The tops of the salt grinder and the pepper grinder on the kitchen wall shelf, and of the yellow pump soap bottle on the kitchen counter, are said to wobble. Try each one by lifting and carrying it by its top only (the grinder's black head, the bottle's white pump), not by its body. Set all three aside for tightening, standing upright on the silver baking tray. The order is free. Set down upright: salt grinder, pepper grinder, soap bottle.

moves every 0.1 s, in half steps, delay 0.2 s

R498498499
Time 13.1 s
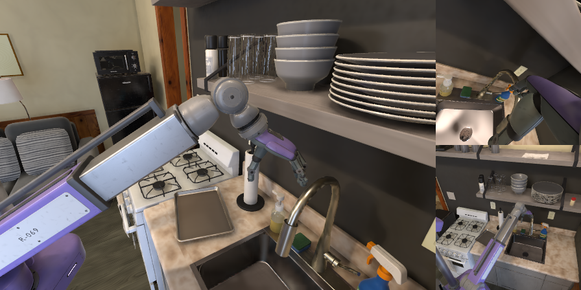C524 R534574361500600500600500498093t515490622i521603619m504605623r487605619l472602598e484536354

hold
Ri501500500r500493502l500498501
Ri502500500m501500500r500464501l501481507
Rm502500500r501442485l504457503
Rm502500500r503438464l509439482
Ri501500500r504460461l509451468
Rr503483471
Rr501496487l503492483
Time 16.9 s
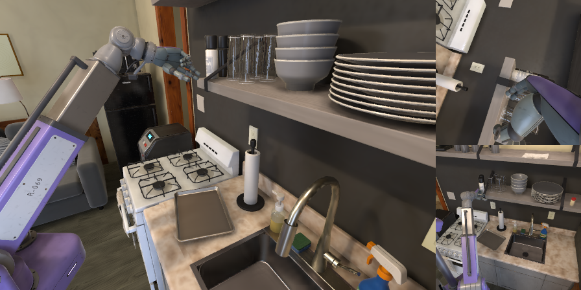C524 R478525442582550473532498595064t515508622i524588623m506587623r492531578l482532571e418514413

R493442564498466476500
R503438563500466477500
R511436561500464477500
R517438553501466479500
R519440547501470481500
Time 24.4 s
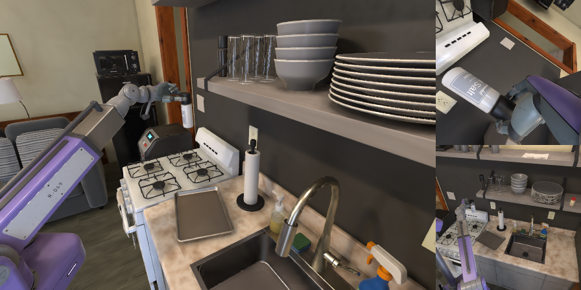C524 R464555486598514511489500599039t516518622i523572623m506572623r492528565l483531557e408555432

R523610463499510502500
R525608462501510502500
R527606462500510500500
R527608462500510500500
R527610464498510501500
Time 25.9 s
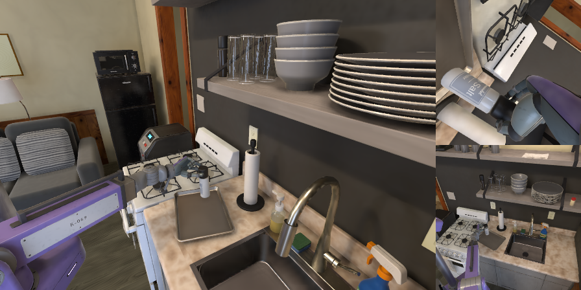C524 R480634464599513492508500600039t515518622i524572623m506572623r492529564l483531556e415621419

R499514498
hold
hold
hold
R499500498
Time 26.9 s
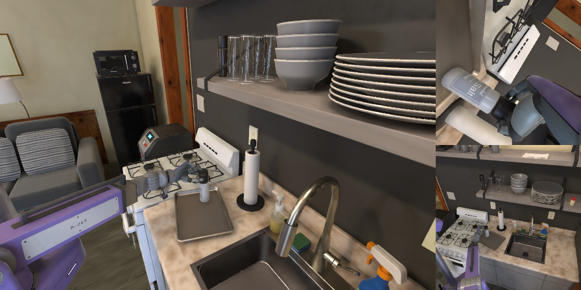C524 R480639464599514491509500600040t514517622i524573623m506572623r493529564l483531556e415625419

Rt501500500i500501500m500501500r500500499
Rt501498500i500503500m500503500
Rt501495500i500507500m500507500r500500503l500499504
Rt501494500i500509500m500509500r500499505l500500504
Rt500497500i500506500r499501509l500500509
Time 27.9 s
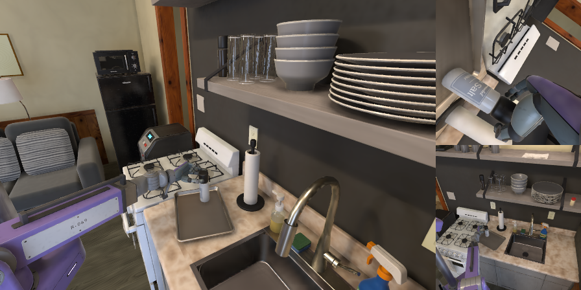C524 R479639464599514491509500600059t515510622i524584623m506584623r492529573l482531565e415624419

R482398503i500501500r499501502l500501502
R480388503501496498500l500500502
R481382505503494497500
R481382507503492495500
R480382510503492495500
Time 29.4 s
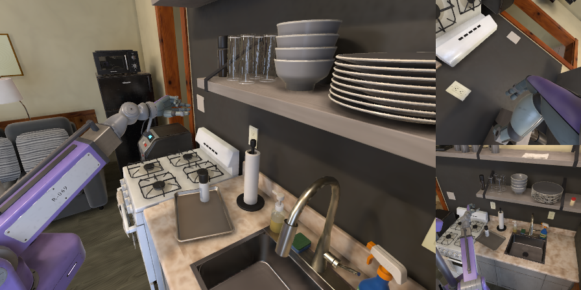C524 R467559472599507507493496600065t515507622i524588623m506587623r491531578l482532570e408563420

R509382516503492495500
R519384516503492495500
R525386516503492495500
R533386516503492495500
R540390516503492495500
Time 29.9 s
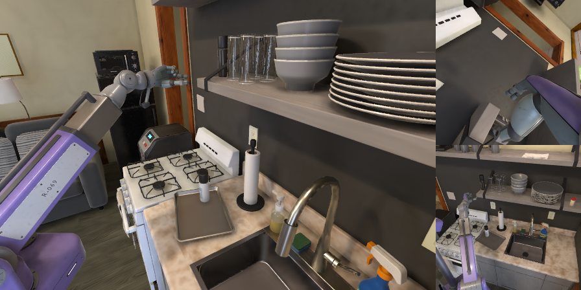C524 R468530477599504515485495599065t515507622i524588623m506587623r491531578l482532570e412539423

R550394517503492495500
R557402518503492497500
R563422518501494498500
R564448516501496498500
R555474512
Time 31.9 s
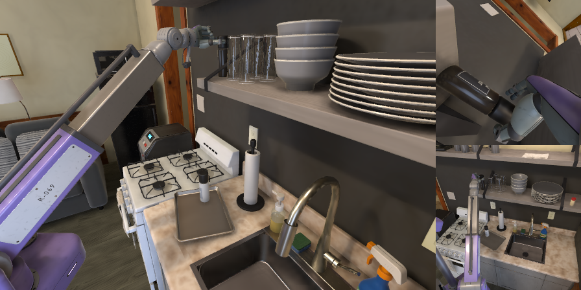C524 R504498489597500523477493597062t515510622i524588623m506585623r491531578l482532570e449510434

Ri500497500
Rt500501500m500497500
Rt500503500i500497500m500495500
Rt500503500i500497500m500495500
Rt500504500i500497500m500494500
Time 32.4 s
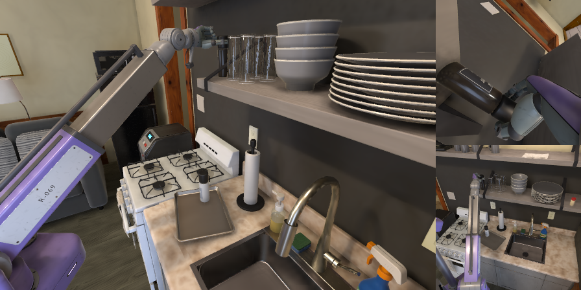C524 R506498490597500523477493597052t515514622i524581623m506580623r491531578l482532570e450510435

Rt500498500i500497500m500494500
Ri500496500m500494500
Ri500495500m500499500
Ri500494500
Ri500493500
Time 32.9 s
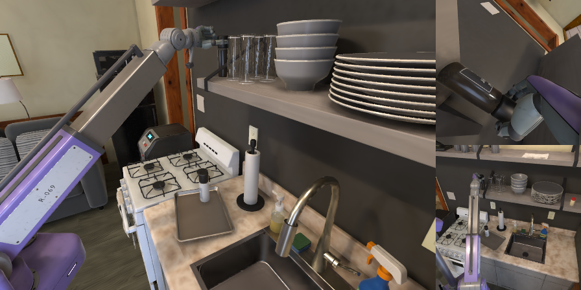C524 R506498490597500523477493597046t515515622i524578623m506573623r491531578l482532570e450510435

Ri500493500
Rt500502500i500496500m500498500
Rt501514498i499494499m500493498r500500498l501500499
Rt502526494i498489497m500488496r501499496l501499497
Rt503533490i498484496m500485494l502499496
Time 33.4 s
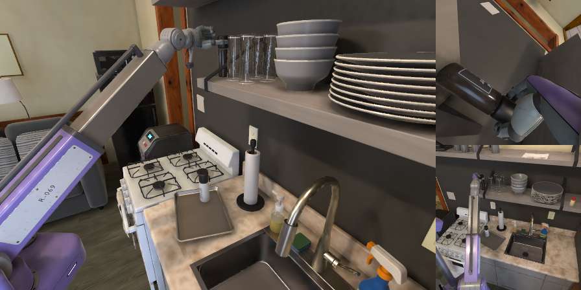C524 R506498490597500523477493597043t515513622i524569623m506572623r491531578l482532570e450510435

R499496496i498484496r500499496l502499496
R497486497t503532491i498482496m499484495r500499496l502500496
R497480497r500499496l501500496
R497480497r500499496l501499496
Rt501532490r500499496l501499496
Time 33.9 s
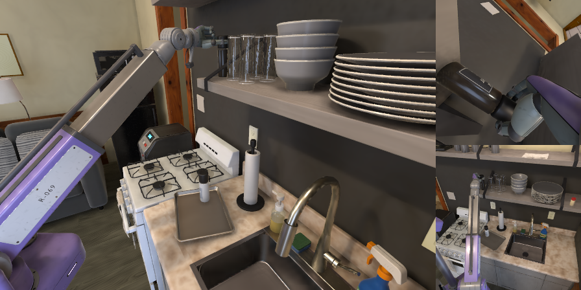C524 R506497490597500523477493597038t516516622i524569623m506570623r492530574l483531565e450510435

Rm500485494r500499496
Rr500499496l500500498
Rr500499496
R490496494
R477496492r500500497l500501499
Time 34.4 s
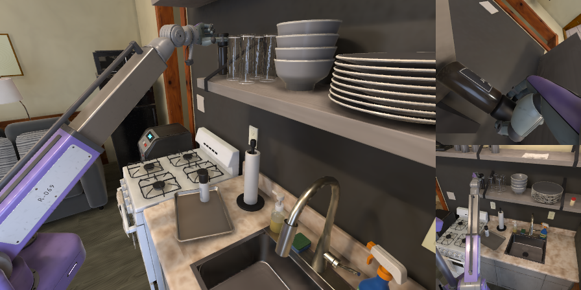C524 R506495490597500523477493597038t516516622i524569623m506569623r492528569l484530559e450508435

R455496485
R430494478
R412494466500504500500r500501497l501501499
R401492455500508500500
R398494445500512500500
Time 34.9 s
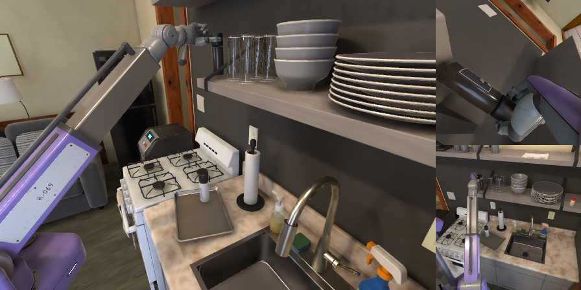C524 R498495487597500523477493597038t516516622i524569623m506569623r492528566l483531557e443508432

R402500436500518500500
R415516430500522500500
R432538434500526500500
R450564439500526500500
R467586449500526500500
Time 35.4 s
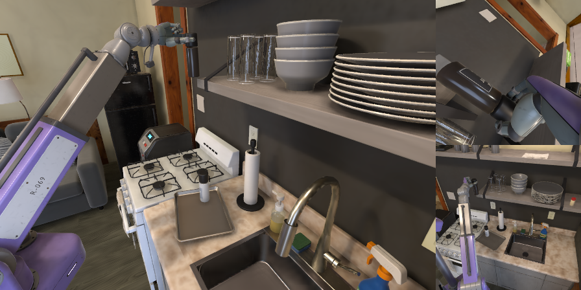C524 R474496473599500512488493599038t516516622i524569623m506569623r492529564l483531556e418511423

R482602455500526500500
R489610461500524500500t500532490
R495614466501524502500
R498614469501522502500
R501612473499522502500
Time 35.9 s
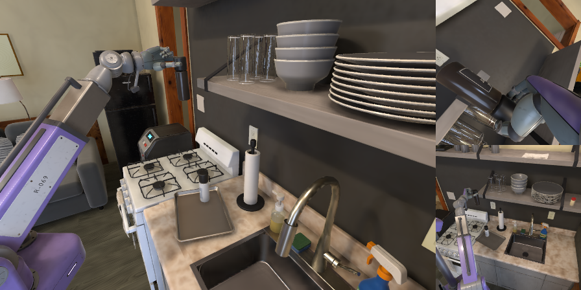C524 R466518460600499491509493599038t516516622i524569623m506569623r492529564l483531556e405532419

R503612472498520501500
R503612474500520500500
R503614474501522502500
R503612474501522502500
R503612474501520502500
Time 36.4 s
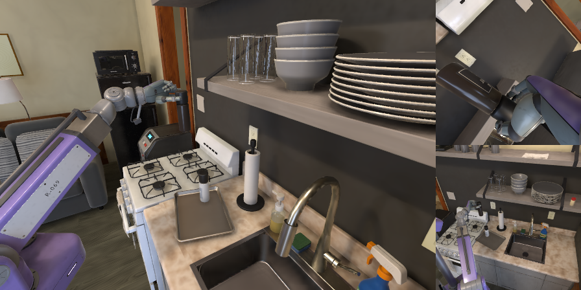C524 R466547453596499473527493596038t515516622i524568623m506569623r492529564l483531556e401557419

R503612474501520502500
R503612474501520502500
R503612474498520501500
R503612472499520502500
R503612472501520502500
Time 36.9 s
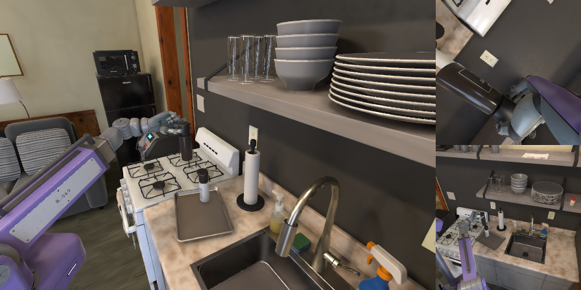C524 R467576447590500456544492590038t515516622i524569623m506569623r492529564l483531556e400581421

R505612472501520502500
R503612474501518502500
R503614474501518502500
R502612477501516502500
R503610481501514502500
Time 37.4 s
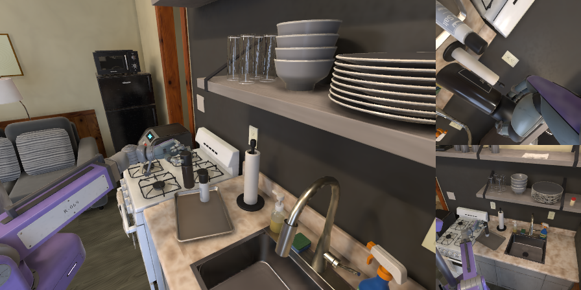C524 R468604440581499442558493581038t515516622i524568623m506569623r492529564l483531556e401604423

R502600485501510502500
R502586491
R498566494
R499546498
R499530498
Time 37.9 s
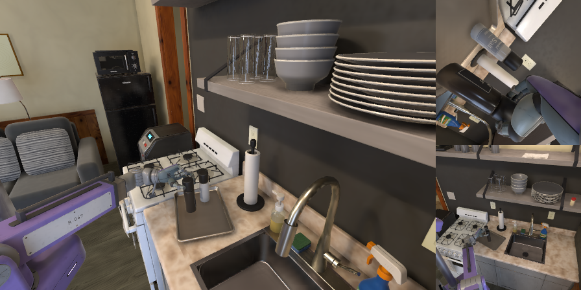C524 R468629436575499434566493575038t515516622i524568623m506569623r492529564l483531556e402626424

R499524498
R499516498
R499508498
hold
hold
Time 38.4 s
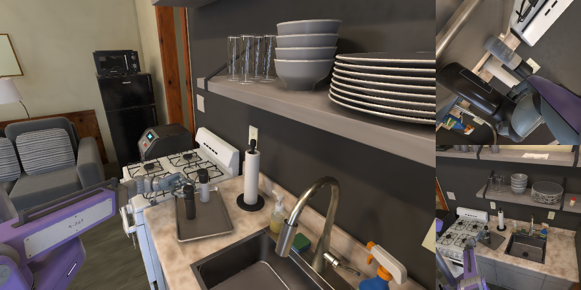C524 R468640435575499434566493575038t514516622i524568623m506570623r492529564l483531556e402633425

Rt502517497i499491499m500492498
Rt501500500i501500500m501500500r500499500
Rt500499500i500501500m500501500r500500499
Rr500501500
Rt501500500i499500500m500501500r500501500
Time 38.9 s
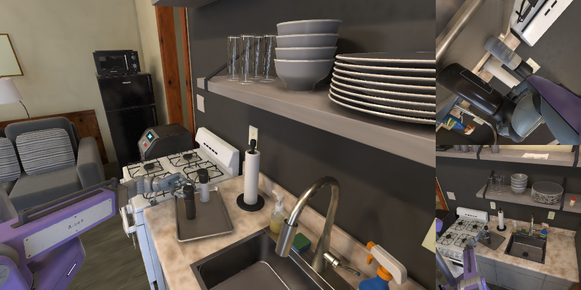C524 R468640435575500434566493575040t513515622i523570624m506570623r492529564l483531556e402633425

Rt501499500i500501500
Rt502496499i500505499m500505499l500500501
Rt503494499i500511499m500509499r499500503l499500502
Rt502494500i500512500m500511500l499500507
Rt501498500i500508500r499501509l499500510
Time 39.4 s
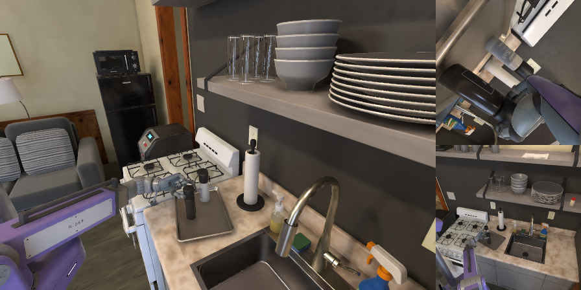C524 R468640435575500434566493575045t513512622i523572623m506573623r493529565l484531556e402633425

Rt500502500l500500506
Rt500504500r500501506l500501508
Rr500501503
Rr500501503
R499492498t500497500i500504500m500504500
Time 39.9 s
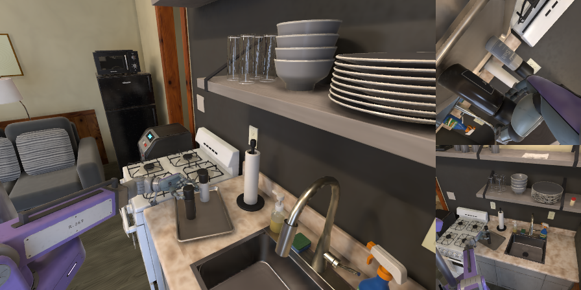C524 R468640435575500434566493575059t515510622i523583623m506584623r492530574l482531566e402633425

R498478501l500501502
R500456500502502501500
R506438498505504505500
R518432491508504508500
R533440483512506513500
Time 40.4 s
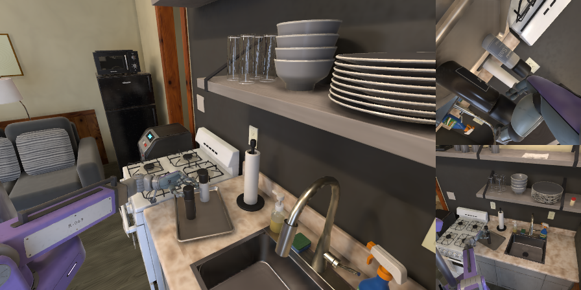C524 R468637436575501434566493575064t514508622i523587623m506587623r492531578l482532570e402629425

R549450476518510520500t501503500i500497500m500497500
R565460474521512523500t501504500i500495500m500495500
R576468473523512525500
R584474475526514526500t500503500i500496500m500495500
R588478480527514524500i500496500m500496500
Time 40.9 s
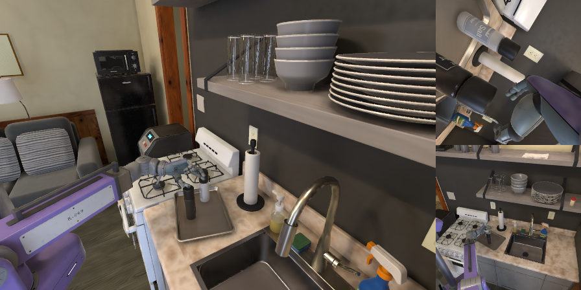C524 R476624432570516430571494570062t515509622i523586623m506586623r492531578l482533570e411611425

R593480483527514524500t500502500
R596482486529514523500t500503500
R598482488529514523500t500499500m500499500
R599484490531514521500t500506499i500497500m500496499r500500498l501500499
R601484489530516519500t499500500i501500500m500499500r499500500l500500501
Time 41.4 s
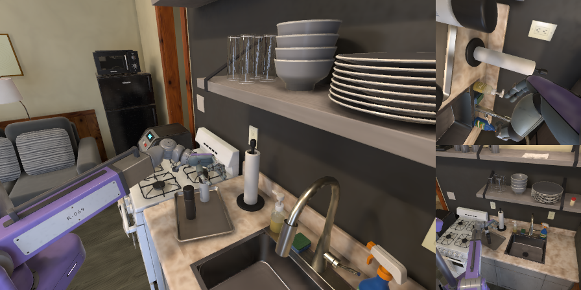C524 R500620427552549430581497558051t515514622i523580623m506580623r492531578l482533570e436595425

R602486487530516519500t500501500i500499500m500499500l500500501
R602486487532514518500i500501500m500502500
R602486485534514518500
R599486483533514516500r501500500
R601488481533514514500
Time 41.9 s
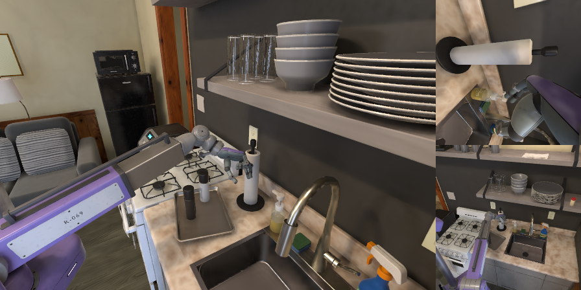C524 R524617426532574440589499546048t515515622i524578623m506578623r491531578l481532570e466583424

R598490479533512514500
R587500478530512511500
R570510477525510508500
R548520479518506505500
R526524482
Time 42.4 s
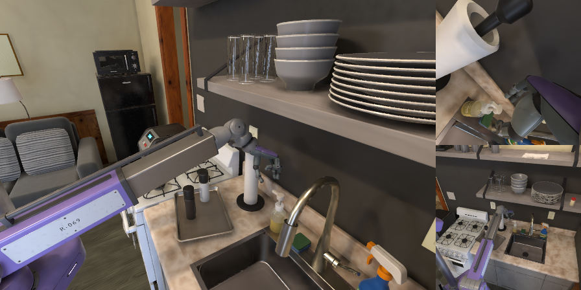C524 R549616422514591461594500535048t515516622i523579623m506579623r492531579l482532571e495574416

R509520487
hold
hold
hold
hold
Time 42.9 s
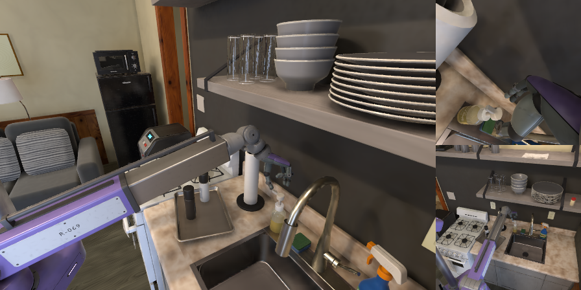C524 R556621419511594468595500532048t515516622i523579623m506579623r492531579l482532571e503577411

hold
hold
hold
R500512494
R501526489
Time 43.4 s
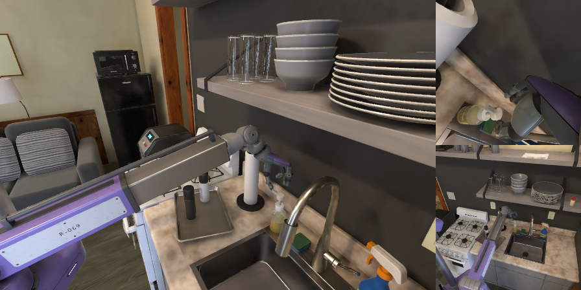C524 R556621419511594467595500532048t515516622i523579623m506579623r492531579l482532571e503578411

R504536484
R504538482t500502500i500499500m500499500
R504532484t500505500i500495500m500495500
R501526487
R500514492i500495500m500495500
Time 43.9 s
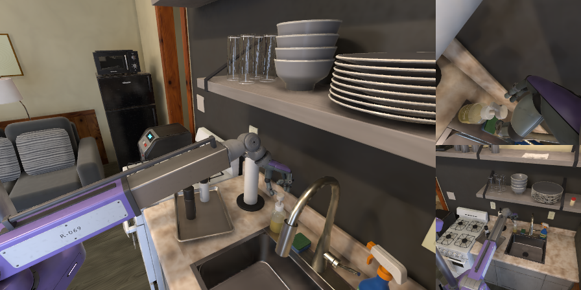C524 R557628417511594467595500532048t515516622i524579623m506579623r492531579l482532571e504583409

Ri500496500m500496500
Rt500503500
Rt500503500i500497500m500497500
Rt500504500i500495500m500495500
Rt500504500i500494500
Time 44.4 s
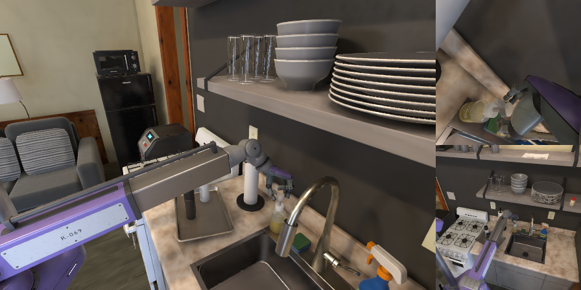C524 R557632416511594467595500532036t515521622i523572623m506572623r492531579l482532571e504587408

Rt499504500i500494500m500495500
Rt499504500i500494499m500495500
Rt500504500i500499500m500495500
Rt500499500m500495500
Rt501507498i499496499m500498499r500500499l501500500
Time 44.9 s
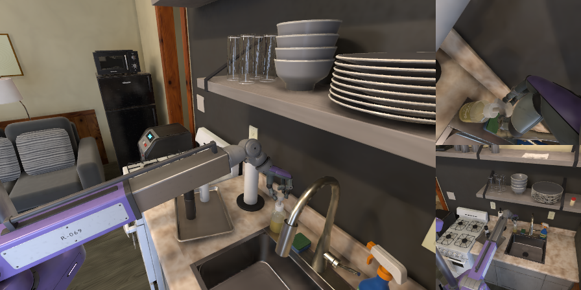C524 R557632416511594467595500532025t515525622i524565623m506566623r492531579l482532571e504587408

Rt502518494i499489497m500493496r500499496l501499497
Rt502520494i499490498l502499496
R498496499t502520493i499489497m500491496r500499496
R498488499t502521492i498488497r500499496l502499496
R498478499m500490496r500499496l501499496
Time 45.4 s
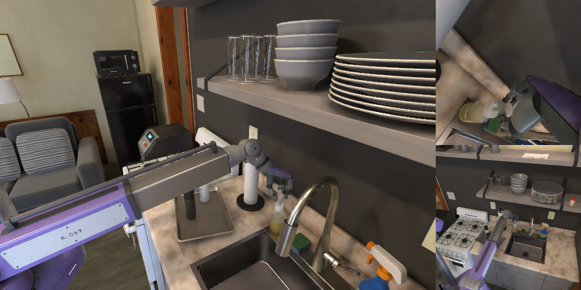C524 R557632416511594467595500532022t515527622i524564623m506564622r492531576l482532568e504587408

R498468499500502500500t502521492r500499496l501499496
R498464499t502523492i498486497m499489496r500499496l501499496
R498468499t503525491m499488495r500499496l501500496
R498474499t503527489i497484495m499486494r500499496
Rt503528488r500499496
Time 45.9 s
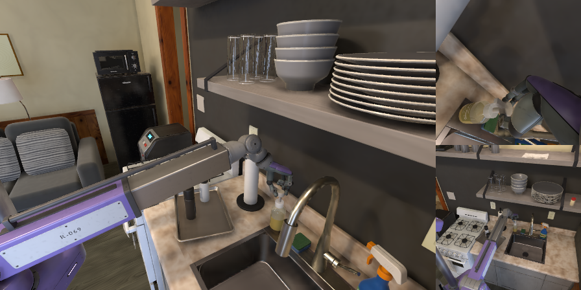C524 R557627416511594467595500531022t515528621i524564623m507564622r492529571l484530562e504583408

Ri497484495r500499496l500501498
R499496496r500500496
hold
hold
hold
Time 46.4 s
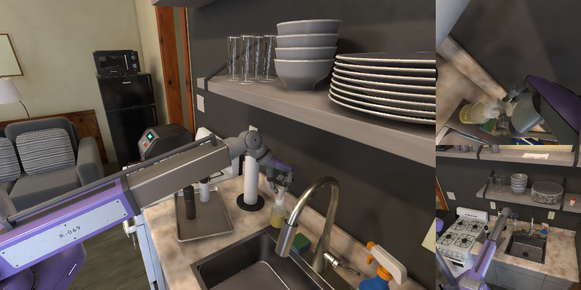C524 R557624416511594467595500531021t515528621i524564623m506564622r492528566l483531557e504580408

R482494501r499501497
R462492504
R434490510
R412490514
R395490516
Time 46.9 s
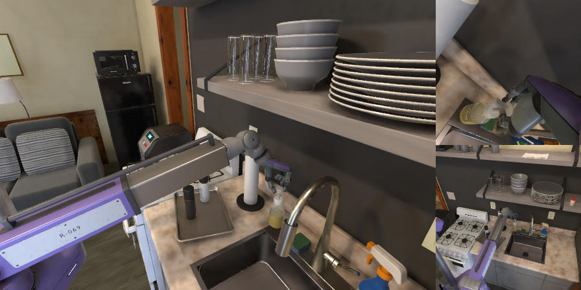C524 R555624416511594467595500531021t515528621i524564623m506564622r492529565l483531557e501580408

R382490518
R379488519
R378488517
R379490519
R379492519
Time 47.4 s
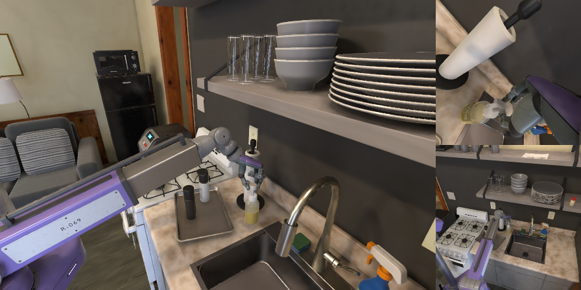C524 R529622420511594467595500532021t515528621i524564623m506564622r492529564l483531557e477579410

R382496518
R388502516
R412516514
R437530511
R466534505
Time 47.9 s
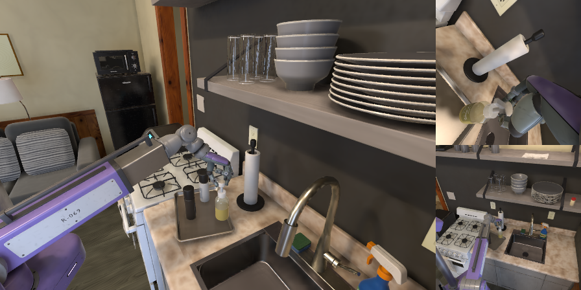C524 R499622425512594467595499532021t515528621i524564623m506564622r492529564l483531557e450580412

R484530502
R496526499
R498524499
R499512498
hold
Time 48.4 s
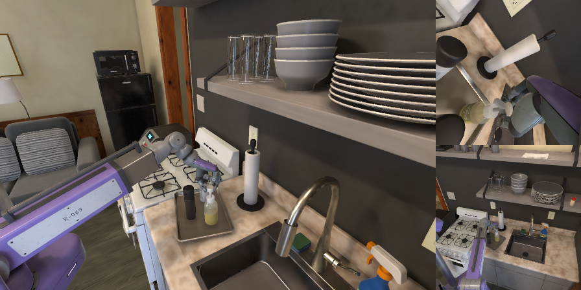C524 R490630426511594467595500531021t515528621i524564623m506564622r492529564l483531557e442586413

hold
R499500498t502515495i498492498m500493497r500500499l501500500
Rt500499500i499500500m500499500r500499500l499500500
Ri500501500m500501500r499500500l500500501
Rm500501500r500501500l500500501
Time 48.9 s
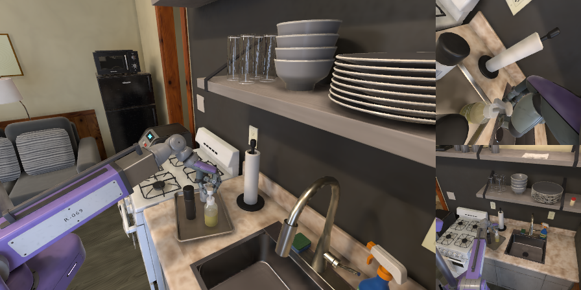C524 R491632426511594467595500531021t515528621i524564623m506564622r492529564l483531556e442588413

Rt500501500i501501500m500501500r500501500l501500500
Rt501500500i500501500m500501500
Rt500496500i500506500m500506500l501500501
Rt501493500i500509500m500511500r500500503l500500506
Ri500508500m500509500l500499507
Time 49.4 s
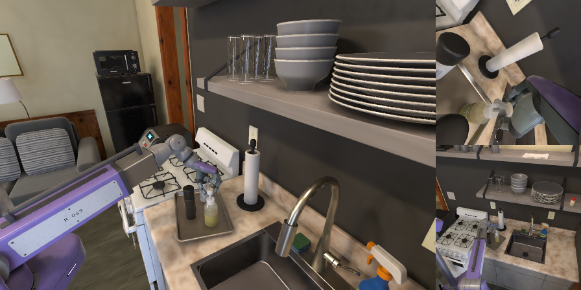C524 R490632426511594467595500531026t515525622i524566623m506566623r492529565l483531556e442588413

Rt500497500m500504500r499501510l500500506
Rt499500500l500500506
Rt500501500l500502508
R499490496t500498500i499503500m500503500r500501504
R499474496t500494500i499507500m500507500l500501502
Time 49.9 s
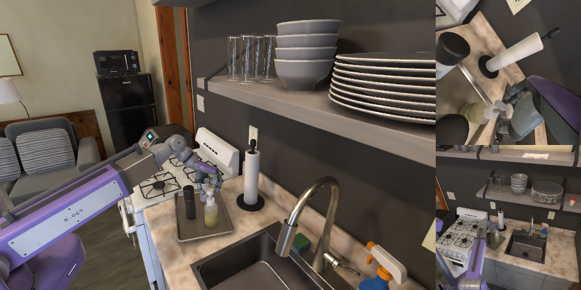C524 R491632426511594467595500531041t515519622i524575623m506575623r491530574l482531564e442588413

R497450497t500493500i500507500m500508500r500501501l500501502
R493426496i500505500m500505500
R487414491
R480412489
R480426487l500500501
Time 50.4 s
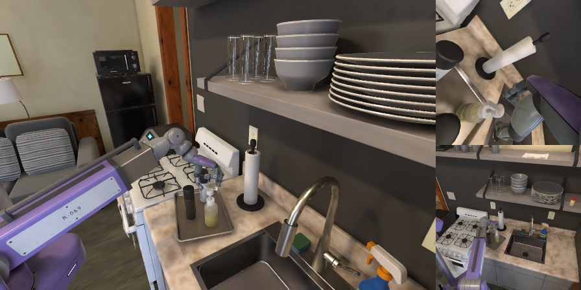C524 R490623426511594467595500532054t515513622i524582623m506583623r491531578l482532569e442581413

R485446490
R490468492
hold
R498494499
hold
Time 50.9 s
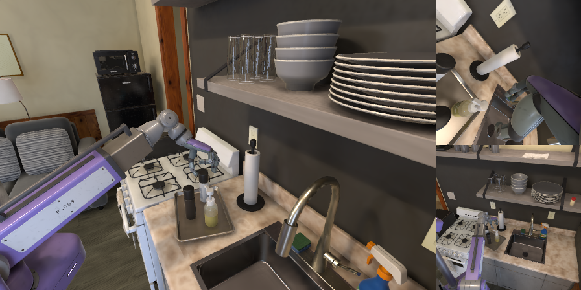C524 R486607424511594467595500532055t515512622i524583623m506583623r491532578l482532570e439568411

hold
hold
hold
R501500498
hold
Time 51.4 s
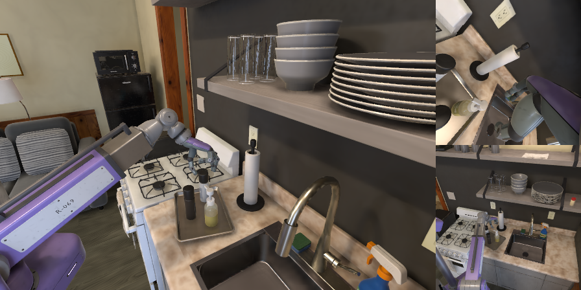C524 R486607424511594467595500531055t515512622i524583623m506583623r491532578l482532570e439567411

hold
hold
hold
hold
hold
